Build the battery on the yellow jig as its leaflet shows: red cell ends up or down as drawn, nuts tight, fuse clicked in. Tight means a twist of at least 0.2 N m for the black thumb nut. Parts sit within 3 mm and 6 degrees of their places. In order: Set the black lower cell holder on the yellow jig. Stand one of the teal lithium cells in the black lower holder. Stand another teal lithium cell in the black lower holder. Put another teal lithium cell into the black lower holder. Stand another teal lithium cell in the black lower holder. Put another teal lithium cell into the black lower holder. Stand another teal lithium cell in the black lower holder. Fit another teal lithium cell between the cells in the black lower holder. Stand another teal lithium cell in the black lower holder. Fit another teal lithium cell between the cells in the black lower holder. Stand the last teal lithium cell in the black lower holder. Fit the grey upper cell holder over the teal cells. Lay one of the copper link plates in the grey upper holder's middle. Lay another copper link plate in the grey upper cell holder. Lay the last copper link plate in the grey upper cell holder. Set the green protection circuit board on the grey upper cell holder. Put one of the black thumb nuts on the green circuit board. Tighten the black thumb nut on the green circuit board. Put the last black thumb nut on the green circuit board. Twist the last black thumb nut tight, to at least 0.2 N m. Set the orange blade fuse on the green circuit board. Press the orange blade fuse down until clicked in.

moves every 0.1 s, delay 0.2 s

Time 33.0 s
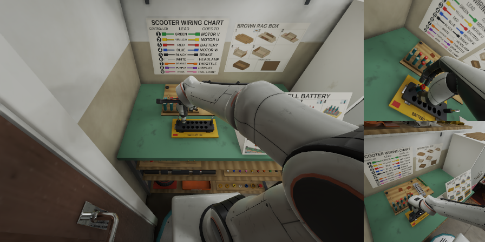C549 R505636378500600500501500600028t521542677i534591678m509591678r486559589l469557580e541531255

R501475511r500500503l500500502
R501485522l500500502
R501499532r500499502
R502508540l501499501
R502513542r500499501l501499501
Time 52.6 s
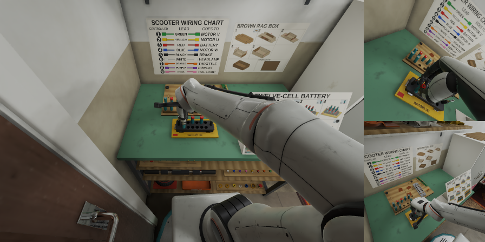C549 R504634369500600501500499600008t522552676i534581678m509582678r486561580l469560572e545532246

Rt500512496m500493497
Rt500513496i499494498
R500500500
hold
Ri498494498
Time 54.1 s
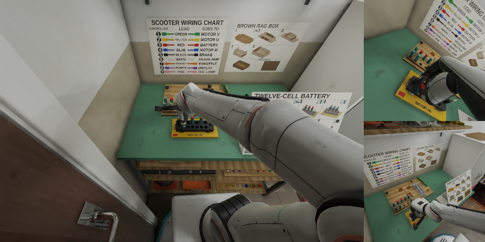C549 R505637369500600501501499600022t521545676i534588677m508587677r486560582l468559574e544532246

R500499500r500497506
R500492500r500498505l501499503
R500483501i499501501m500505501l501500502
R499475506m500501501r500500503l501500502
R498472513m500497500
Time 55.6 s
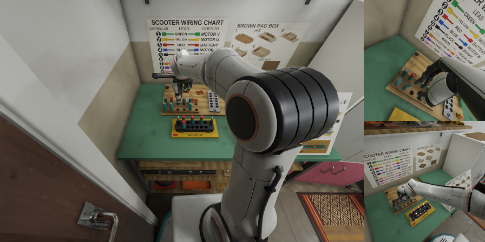C549 R497632413501600498500502600028t521542677i533591678m509591678r486557594l469555584e531536287

R499502508
hold
hold
hold
R501506499t500504500i500496500m500497500
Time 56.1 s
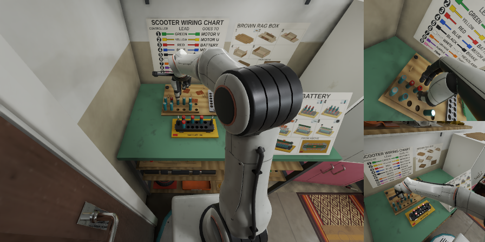C549 R497634419501600499500501600028t521542677i533591678m509591678r486557594l469555584e530537291

R501513499t500506500i500494500m500492500
R500514499501501500500t500506500i500494500m500495500
R500510499t500505500i500493500m500495500
R501505498t500503499i500497499m500498499
R501501499t501513496i499493497m499493497r500501497l501501498
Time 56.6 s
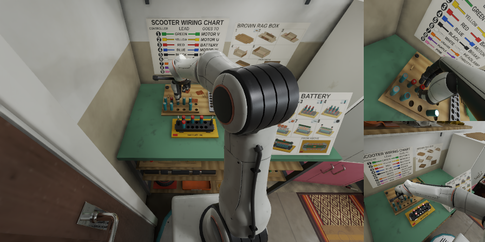C549 R496640419501600500501500600015t521549677i533584679m509585678r486557594l469555584e529538293

Rt500502499i500498499m500499499r499500500l501500500
Rt500509498i500494499m500496499r500500498l501500499
Rt501519494i498490497m500491497r500500496l500501497
R501498499t503528489i497486495m499487494l501501496
R501494499t502523491i498489496m499488494r500500496l501501496
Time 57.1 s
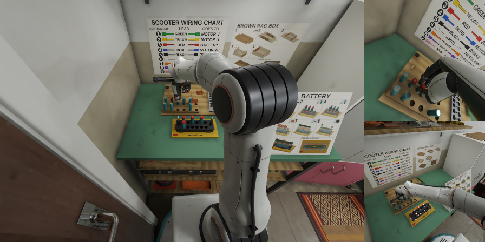C549 R496640419501600500501500600008t521552676i534580678m509583677r486557591l470556582e529538293

R501488498t502519493m499489495r500500496l501501497
R502478496t501517494i498491497m500490496r500501496l500501497
R503470493t501515495i498492497m500491496r500501496l500501497
R508469482t501514496i498493498m500491497r500501496l500501497
R512475471t501513496i498494498m499493497r499501496l500501497
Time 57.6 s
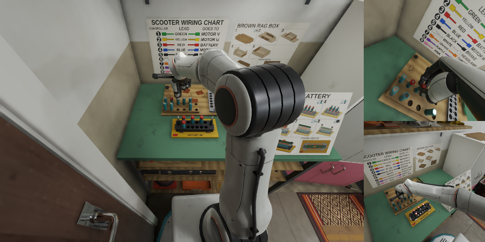C549 R497632417500600501501499600007t522553676i534579677m509583677r486558585l470558576e530536289

R516481461t501512496l500501497
R519486455t501510497i499495499m500494498r499502498
R520489453t501509498i499496499m500495498
R520490452t501508498r500502499
R520491452t500507498i499497499m500496498r500502499
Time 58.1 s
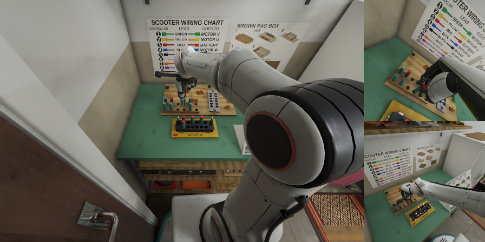C549 R505622397500600502501498600008t521552676i534580678m509583678r486560580l469559572e537531266

R520493453t500505499i500498499
R519496455t500503499m500497499r500500501l500500501
R517500460t500502499i500499499m500498499r500499502l501499502
R512503472r500499503l501499503
R508505483t500503499m500497499r500499503l501499503
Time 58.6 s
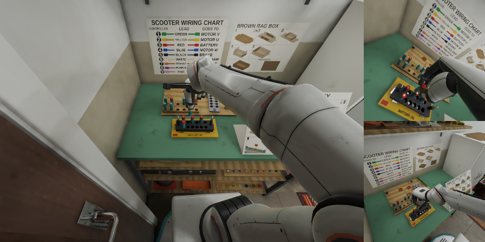C549 R514619373500600502501498600009t521551676i534580678m509583678r486560581l469559573e544533241

R504504493t501507498i499497499m500496498
Rt501511497i499495499m500494498r500500499l500500499
Rt501512496m500493497r500501497l500501498
Rl500501497
Rt501510497m500494497r499501497
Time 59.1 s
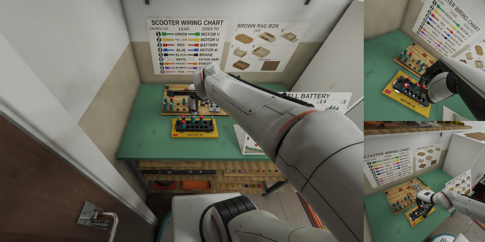C549 R517621369501600501501499600008t522552676i534579678m509583678r486560582l469558574e544534237

R500502500t500508498
R500507500501500500500m500495498
R500516500502500500500i499497499
R501522500t500508498m500496499l501501500
R501524500t500507498i499498499
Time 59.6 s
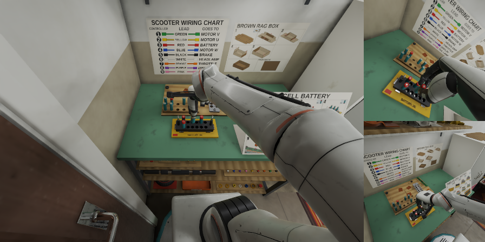C549 R516624369501600502501498600008t521552676i534579678m509583678r485561580l469559573e544534238

R501522500501500501500t500506498m500496498
R500518500t500504499i499498499m500497498
R500513499r500500501l501499501
R500509499t500506498m500496498
R501505500t501508498i499497499m500495498
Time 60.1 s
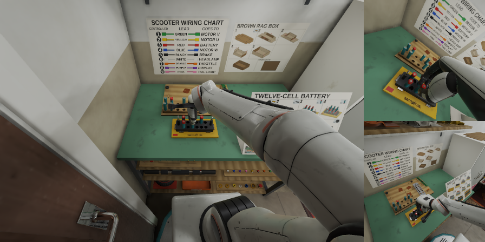C549 R516635369500600502501498600009t521551676i534579678m509583677r485561580l469559573e543533241

Rt501509498r500501499
Rt501509497i499496499m499494498l500501499
hold
Rt500508498m500495498r500500499
Rt500507498i499497499
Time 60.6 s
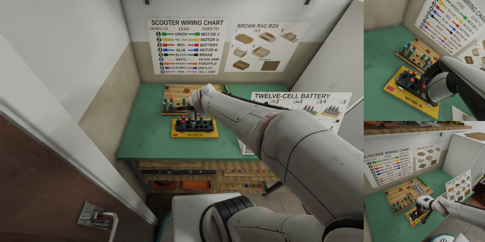C549 R516637369500600503501497600008t522552676i533580678m508582678r486561580l469560572e543533241

hold
Rt500507498m500496498
R500500500t500505499i500498500m500497499
Rt500502500i500499500m500499500
Rt500499500i500501500m500501500
Rm500501500
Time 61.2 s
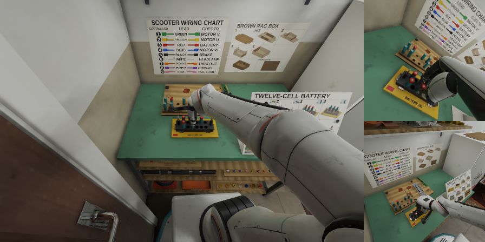C549 R516637369500600503501497600009t522551677i534580678m509583678r486561580l468560572e543533242

Rt500498500i500502500m500502500
Rt500498500i500503500m500503500
Rt500495500i500508500m500507500r500499502l500499502
Rt500493500i500509500m500510500r500500505l500500504
Rt500495500m500511501r500498505l501498505
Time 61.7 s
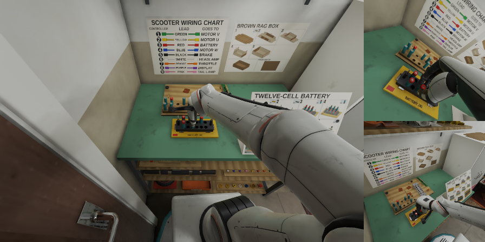C549 R516637369500600503501497600014t521548677i534583678m509584677r486561580l468560572e543533242

Rm500510502r500495506l502497508
R500499500m501508502r500497506
R500493500m501507502r500498505l500500504
R499485501m501506502l500500503
R498476504r500500503
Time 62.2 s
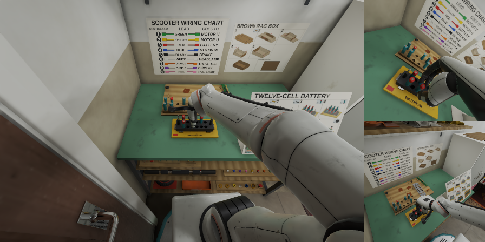C549 R516636369500600503501497600029t521542677i534591678m509593677r486557589l470556582e544533241

R494471510m500497500
R488479521m500494500r500501502l501499501
R482491532m500494499
R477502540499500499500
R474507543499500500500
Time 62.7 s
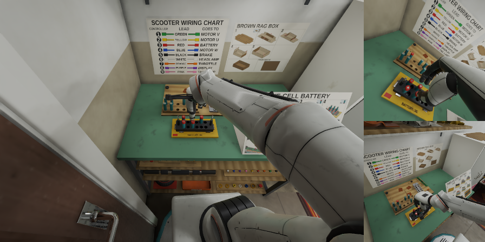C549 R512625376500600503501497600029t521542677i534591678m509593678r486557593l470556585e542532248

R474509544
R474508544
R474508543501500500500
R474508543
R475509542501500501500
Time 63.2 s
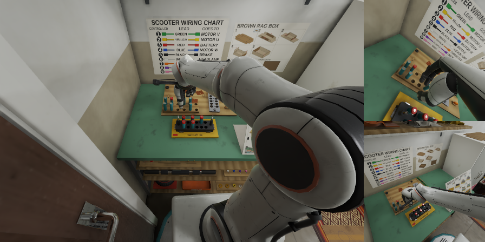C549 R499629399501600500501500600028t521542677i534591678m509591678r486557593l470555585e534532275

R479509536501500501500
R485508526
R492505515
R497502506
hold
